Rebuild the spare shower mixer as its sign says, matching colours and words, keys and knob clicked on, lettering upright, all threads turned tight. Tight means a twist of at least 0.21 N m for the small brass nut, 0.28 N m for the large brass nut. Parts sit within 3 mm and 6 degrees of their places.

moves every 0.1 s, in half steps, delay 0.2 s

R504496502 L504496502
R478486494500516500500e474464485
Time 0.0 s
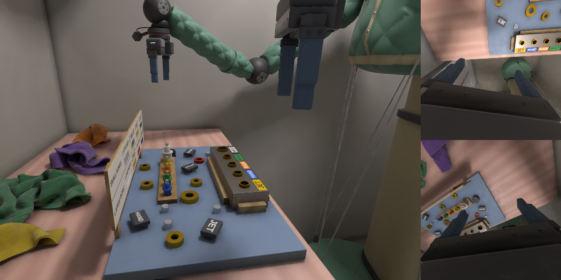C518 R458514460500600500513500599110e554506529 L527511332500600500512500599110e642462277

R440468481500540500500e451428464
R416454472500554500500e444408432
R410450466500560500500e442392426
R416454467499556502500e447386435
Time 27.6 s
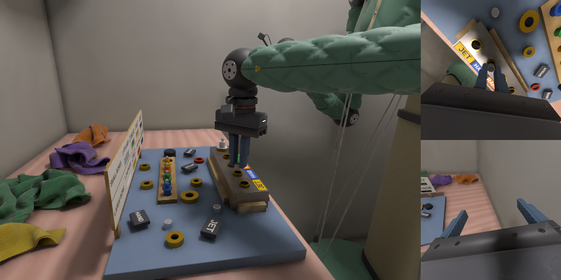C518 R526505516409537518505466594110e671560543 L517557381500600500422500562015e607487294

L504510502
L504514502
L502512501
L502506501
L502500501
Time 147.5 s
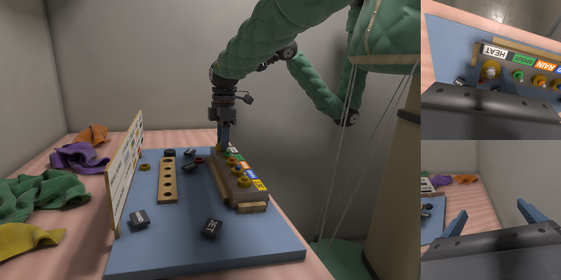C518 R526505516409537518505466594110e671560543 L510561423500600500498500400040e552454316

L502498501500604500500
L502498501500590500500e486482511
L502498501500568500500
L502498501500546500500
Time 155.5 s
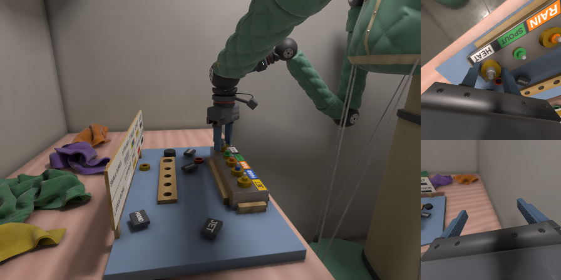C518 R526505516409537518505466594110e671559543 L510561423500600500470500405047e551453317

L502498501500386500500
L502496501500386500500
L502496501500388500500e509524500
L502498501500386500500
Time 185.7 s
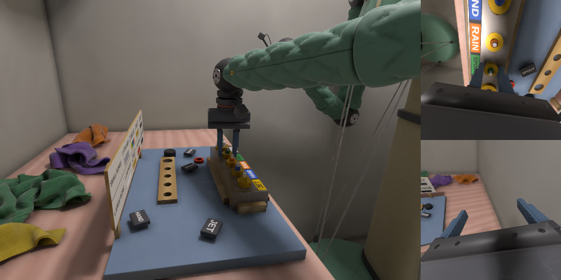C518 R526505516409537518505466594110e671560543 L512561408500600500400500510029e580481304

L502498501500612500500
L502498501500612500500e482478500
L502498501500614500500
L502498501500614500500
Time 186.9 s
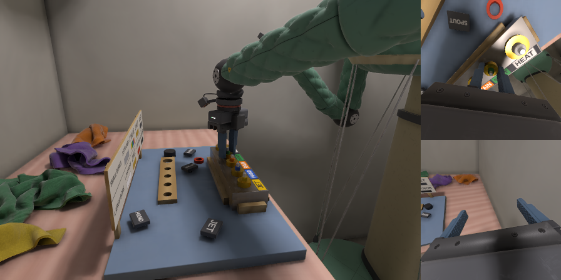C518 R526505516409537518505466594110e671560543 L512561407500600500587500550029e571467303

L502498501500612500500e484482506
L502498501500614500500
L502498501500614500500
L502498501500616500500
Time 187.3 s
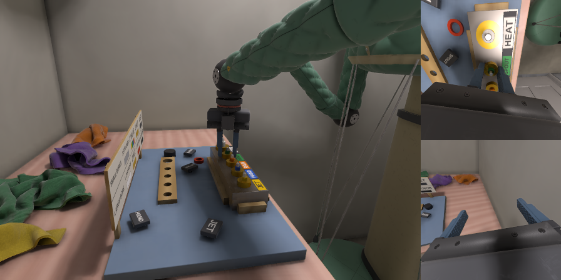C518 R526505516409537518505466594110e671560543 L512561407500600500595500468029e569463304

L502498501500614500500e484482506
L502498501500614500500
L502498501500614500500
L504498502500612500500
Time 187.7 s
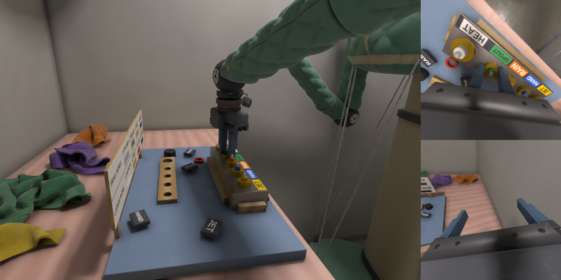C518 R526505516409537518505466594110e671560543 L512562407500600500528500404029e567459304

L504498502500602500500e484480506
L504498502500592500500
L502498501500570500500
L502498501500548500500
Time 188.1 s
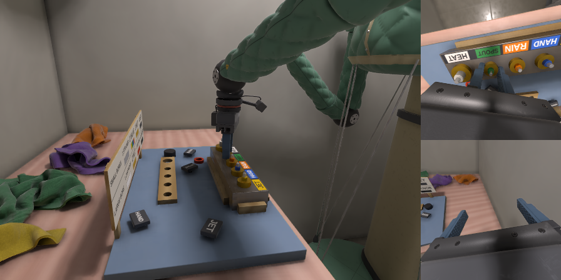C518 R526505516409537518505466594110e671560543 L512562407500600500453500412029e564455305

L502498501500526500500
hold
hold
L504498502500504500510
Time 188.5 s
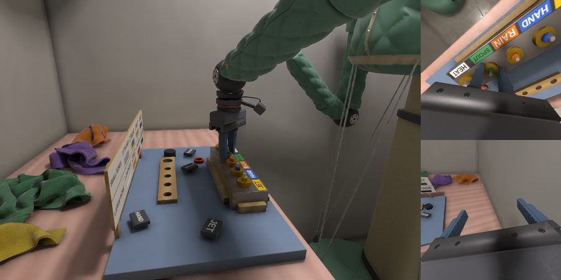C518 R526505516409537518505466594110e671560543 L512562407500600500436500423029e564455305

L504498502500504500507
hold
hold
L501494503
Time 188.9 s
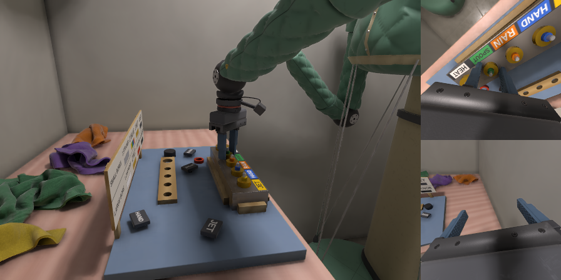C518 R526505516409537518505466594110e671560543 L512562407500600500435500424036e564455305

L501482503
L503466504
L501434503500498500500
L498406504500496500500
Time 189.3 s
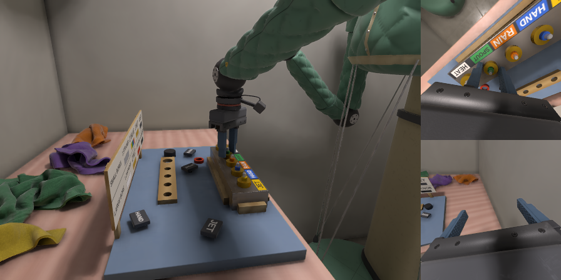C518 R526505516409537518505466594110e671560543 L512559408500600500435500424036e564453304

L494386508500490500500
L488386516500486500510e492460498
L472406527500484500500
L458438538498486499500
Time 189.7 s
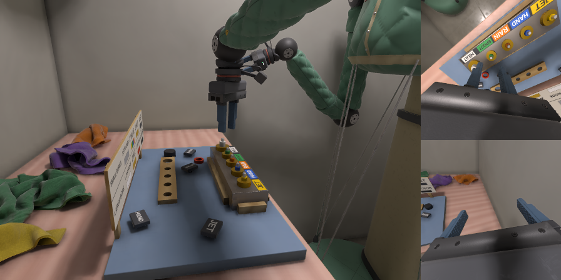C518 R526505516409537518505466594110e671560543 L511537409500600500440500420042e565445302

L447492546498486499500
L443542551500486500500
L448580544500486500500
L461598535500486500500e457546555
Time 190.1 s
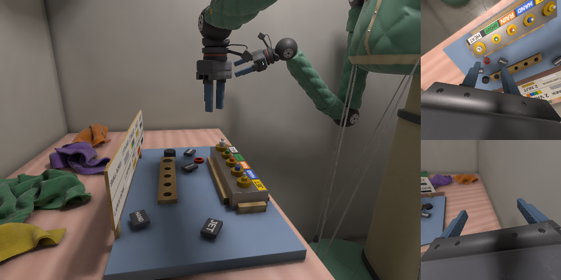C518 R526506516409537518505466594110e671560543 L498536419500600500450500413046e556447310

L475608526
L485612517501496503500
L493594510
L498568504499500502500
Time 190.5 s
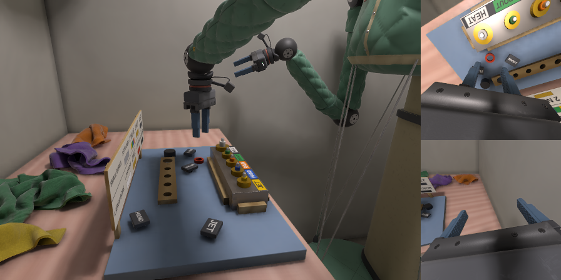C518 R526505516409537518505466594110e671560543 L492557424501600500455501410046e549457320

L501538503
L502514501
hold
hold
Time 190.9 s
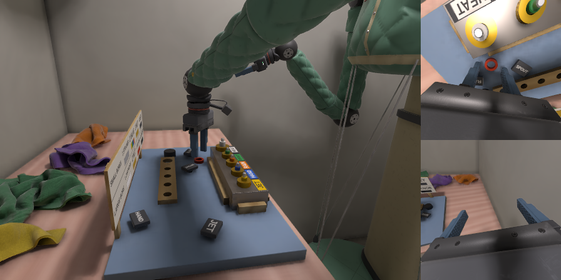C518 R526505516409537518505466594110e671560543 L492567424500600500455500410046e548462323

hold
L502508501
L502520501
L502526501
L499522502500500500481
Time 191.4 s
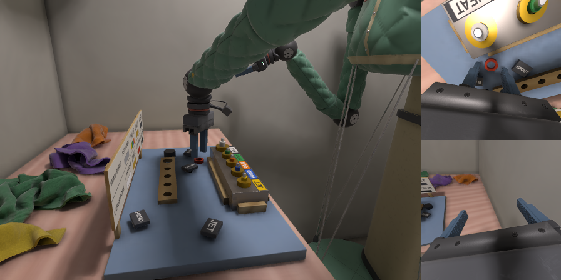C518 R526505516409537518505466594110e671560543 L492569424500600500455500411046e548463323

L502512501
hold
hold
L501494503
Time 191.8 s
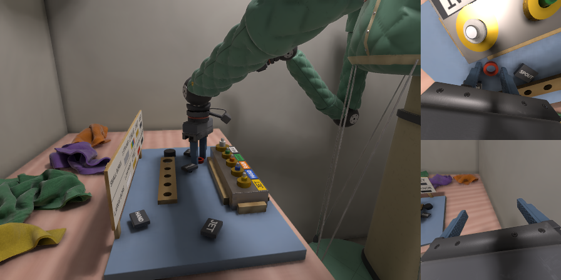C518 R526505516409537518505466594110e671560543 L491573424500600500455500411031e548465324

L501482503500500500496
L504464502
L508434502e499470488
L515408501e500456482
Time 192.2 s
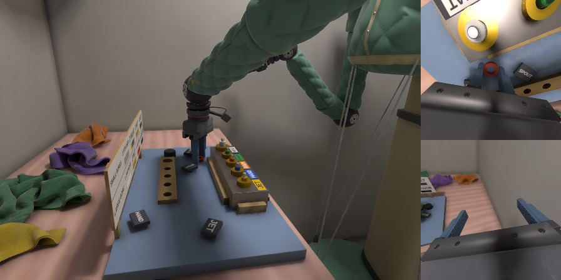C518 R526505516409537518505466594110e671560543 L491570424500600500455500411031e548464323

L529394500
L545400499
L563430497
L572468498
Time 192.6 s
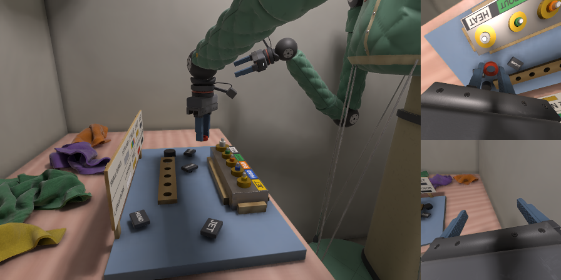C518 R526505516409537518505466594110e671560543 L497549424500600500455500410031e551454317

L560508499
L538530500
L518526500
L508510502
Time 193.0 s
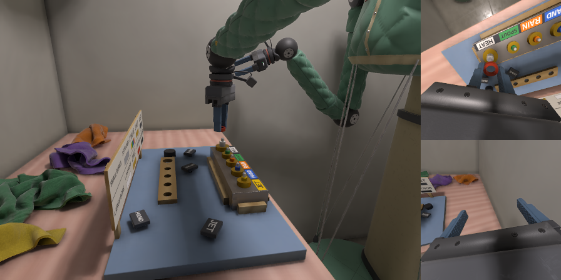C518 R526505516409537518505466594110e671560543 L509549423500600500455500411031e555454313

L504500502
hold
hold
hold
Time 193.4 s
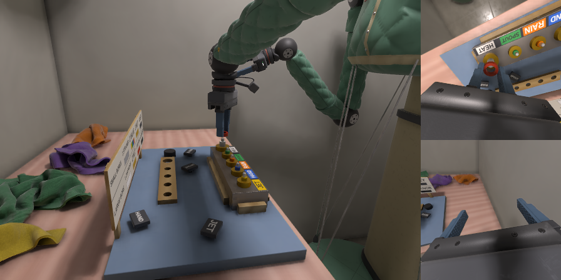C518 R526505516409537518505466594110e671560543 L510551423500600500455500411031e555455313

L502510501
L502524501
L501528503e493510510
L501522503
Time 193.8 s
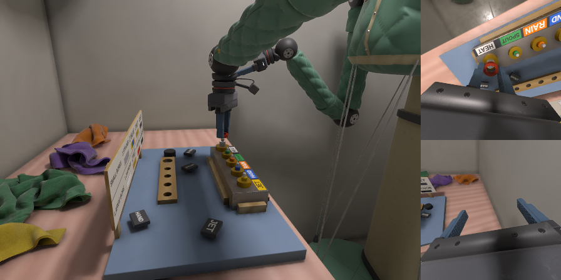C518 R526505516409537518505466594110e671560543 L510553423501600500455500410031e555456313

L503510504
hold
hold
L502508501
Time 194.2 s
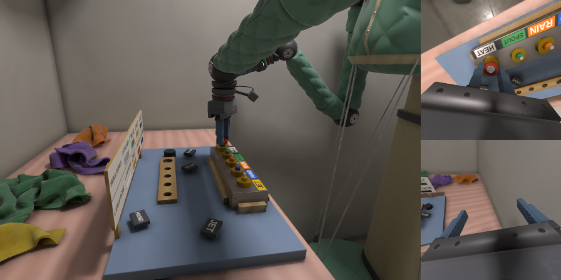C518 R526505516409537518505466594110e671560543 L510557423500600500455500411031e554457314

L502520501
L504524502
L504522500
L504522500
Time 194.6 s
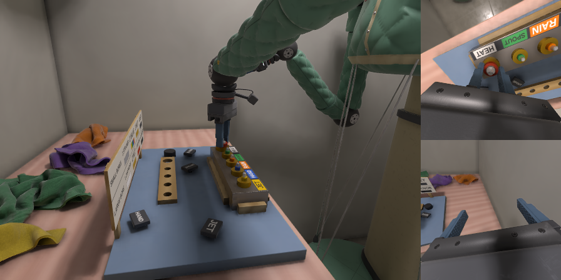C518 R526505516409537518505466594110e671560543 L509559423500600500455501411031e554458315

hold
hold
hold
hold
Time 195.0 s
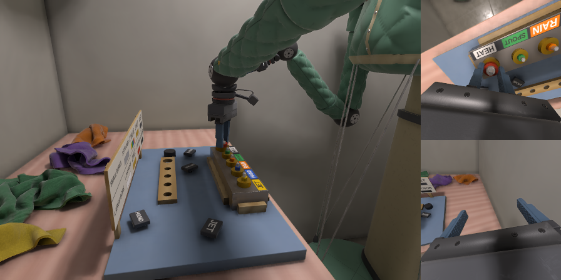C518 R526505516409537518505466594110e671560543 L509559423500600500455500410031e554459315

hold
L504510500
L504500500500500500512
L504498500
L504496502
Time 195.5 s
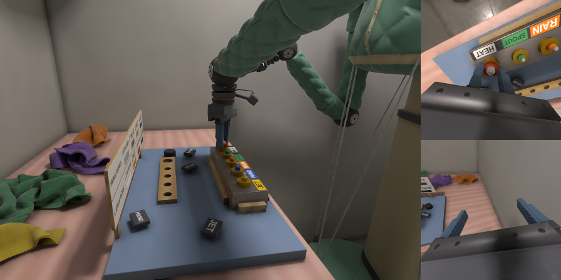C518 R525506516409537518505466594110e671560543 L509559423500600500455500410043e555459315

hold
L505492504
L504480502
L502466501
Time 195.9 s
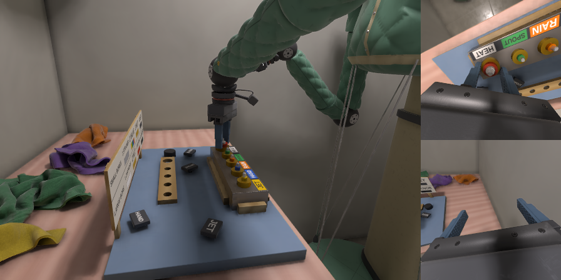C518 R526505516409537518505466594110e671560543 L510559423500600500455500410043e555458314

L500452491
L498448475
L497458441500498500500
L492470408500496500513e549462448
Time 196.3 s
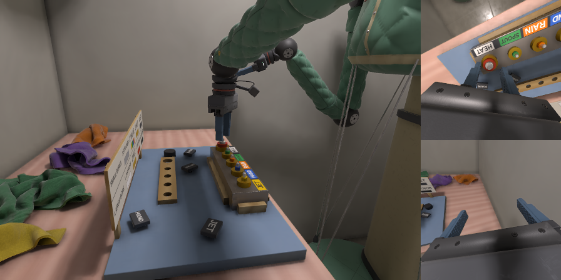C518 R526505516409537518505466594110e671560543 L509550421500600500455500410043e557454311

L493486388500496500500
L489496382500496500500
L491506383498496499500
L489508382497496501500
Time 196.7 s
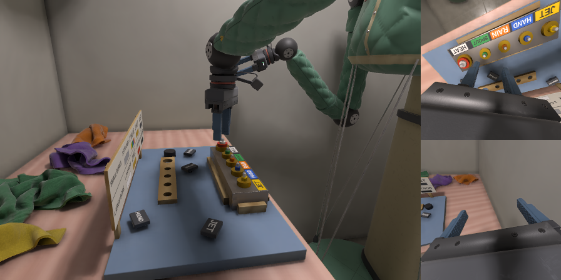C518 R526505516409537518505466594110e671560543 L507547395500600501458501409056e571447298

L490514380499496502500
L491518383500494500500
L493524384500494500500e545488475
L491528383e539486478
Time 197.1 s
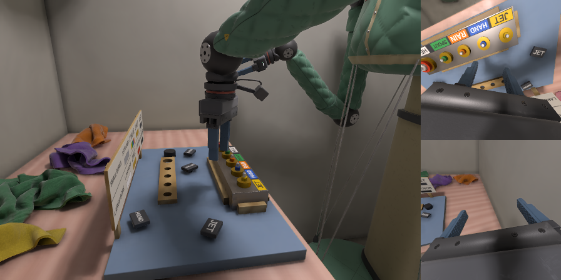C518 R526505516409537518505466594110e671560543 L504551369500600500462501408056e585444289

L489534391500496500500
L491542401498494499500
L494546424
L497540459
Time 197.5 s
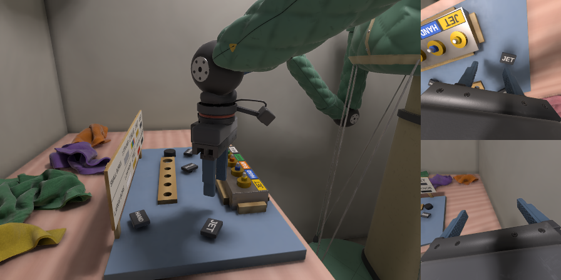C518 R526505516409537518505466594110e671560543 L502560346501600500465500406056e593442285

L500526482499500502500
L502508496
hold
hold
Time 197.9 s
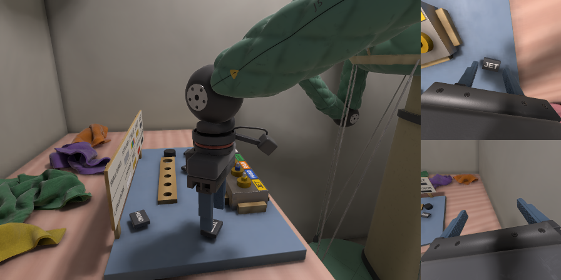C518 R526505516409537518505466594110e671560543 L501565342500600500465500406056e593443285

hold
hold
L502510501
L502524501500502500500
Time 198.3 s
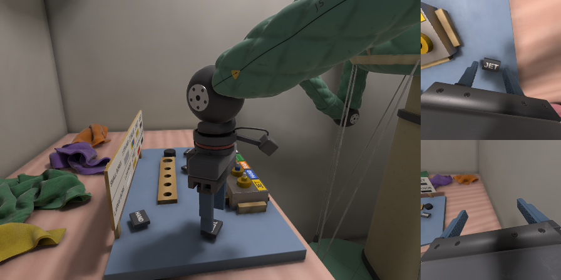C518 R526505516409537518505466594110e671560543 L502565342500600500465500406056e593443285

L502528501500504500500
L500524500500502500479
L502514501
hold
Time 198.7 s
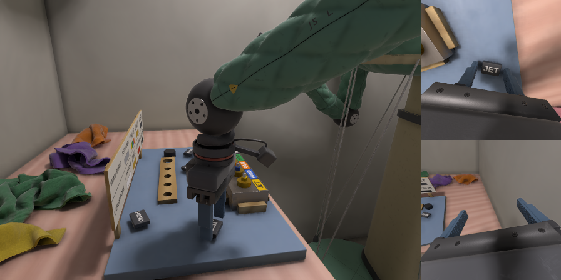C518 R526505516409537518505466594110e671560543 L501571341500600500464500407056e591446286

hold
hold
L503482504499492502500
L505468504500476500494
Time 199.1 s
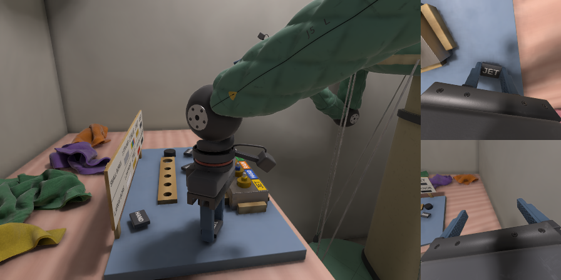C518 R526505516409537518505466594110e671560543 L501572342500600500464500407040e591446286

L508462511500444500500e504486495
L511462514500416500500
L513464519500400500500
L515468520500396500500
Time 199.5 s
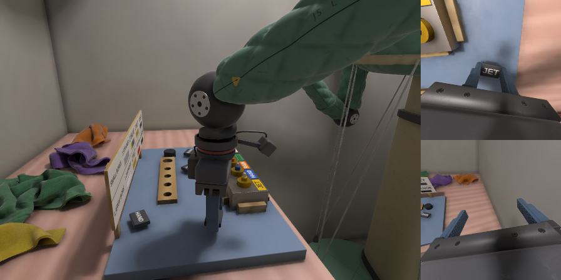C518 R526505516409537518505466594110e671560543 L502565343500600500501500400040e593443285

L516470523500398500500
L516470523498394499500
L518472524500396500500e497494501
L519474525500396500500
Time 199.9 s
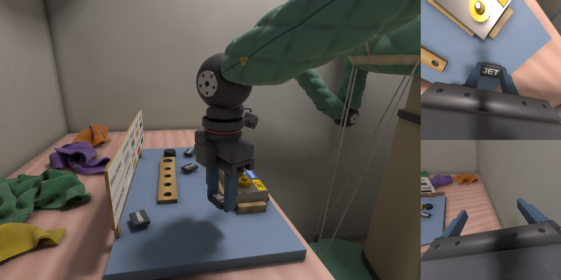C518 R526505516409537518505466594110e671560543 L505559348500600500571500430040e596443284

L519476526500398500500
L520478527500398500500
L519478526500400500500
L519480526500400500500
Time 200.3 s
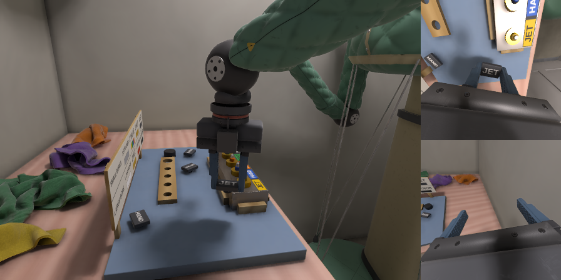C518 R526505516409537518505466594110e671560543 L509555353500600500600500500040e597442283

L519480526500398500500
L520480529500400500500e495500502
L522484528500400500500e495500502
L521486530500400500500e495502502
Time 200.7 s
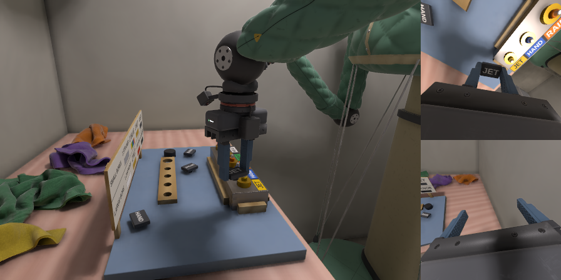C518 R526505516409537518505466594110e671560543 L513551359500600500567500574040e598442283

L521488530500398500500e495504502
L521494530500406500500
L520506527500422500500
L518510524502446501500
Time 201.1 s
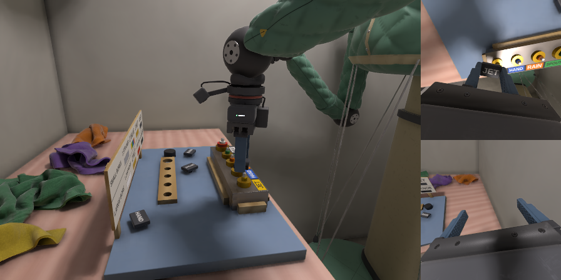C518 R526505516409537518505466594110e671560543 L518550365500600500502500600040e598442283

L509508513502474501500
L504502506500492500500
hold
L502496501
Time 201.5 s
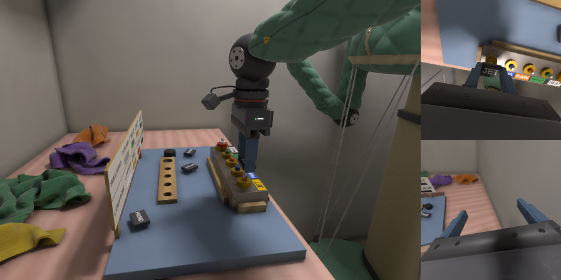C518 R526505516409537518505466594110e671560543 L519552367500600500484500599040e597444283

hold
hold
L502506501
L500514500
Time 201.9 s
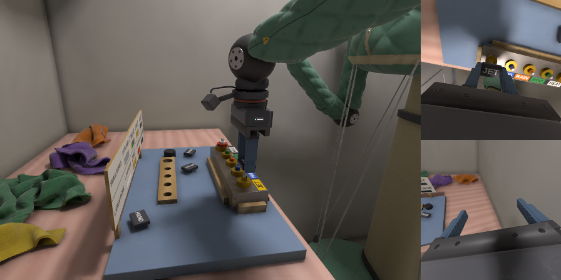C518 R526505516409537518505466594110e671560543 L519552367500600500484500599040e597444283

L499522502
L501526503
L504528500
L504530500
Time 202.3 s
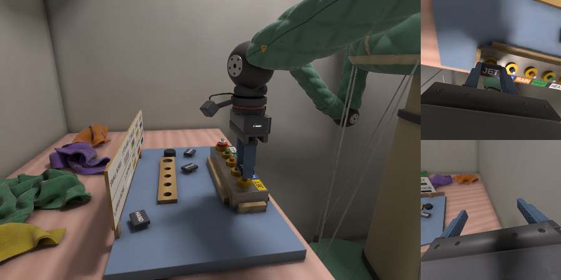C518 R526505516409537518505466594110e671560543 L518556367500600500484500599040e596446284

L504532500
hold
hold
hold
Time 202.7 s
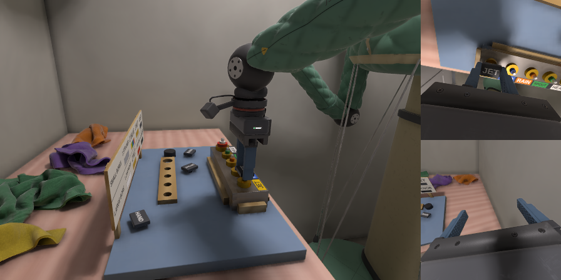C518 R526505517409537518505466594110e671560543 L518556367499600500484500599040e595446284

hold
hold
L504516500
L504500500
L504496500
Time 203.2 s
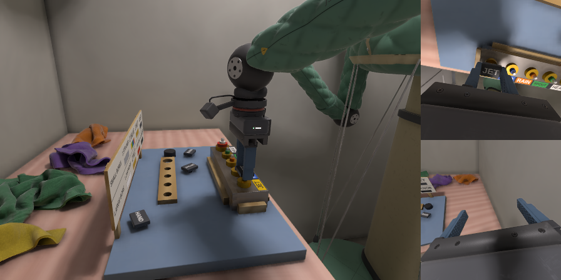C518 R526506516409537518505466594110e670560543 L518556367500600500484500599040e595446284

L504494500
hold
hold
hold
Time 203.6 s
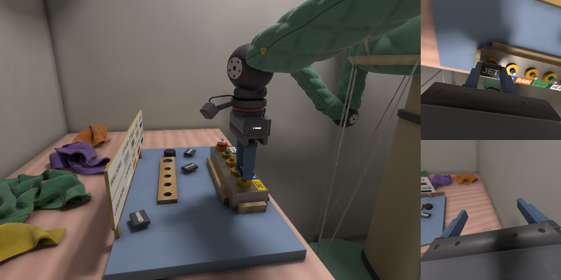C518 R526505516409537518505466594110e670560543 L518556367500600500484500599040e596446284

hold
hold
L504496500500498500512
hold
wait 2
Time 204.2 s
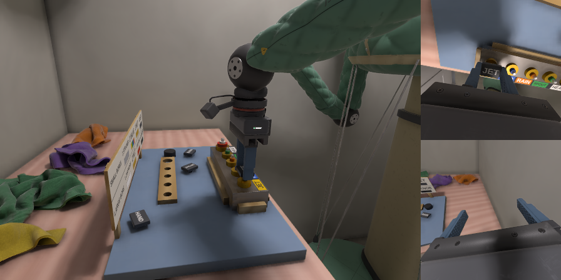C518 R526505516409537518505466594110e671560543 L519556367499600500484500599040e596446284

hold
hold
L502494501
L501480503
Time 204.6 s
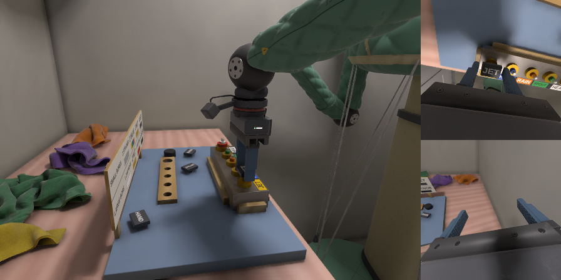C518 R526505516409537518505466594110e671560543 L519556367500600500483500599052e596446284

L499466506
L483462527500492500500
L463466551500480500500e449510525
L440486576500468500500e418526543
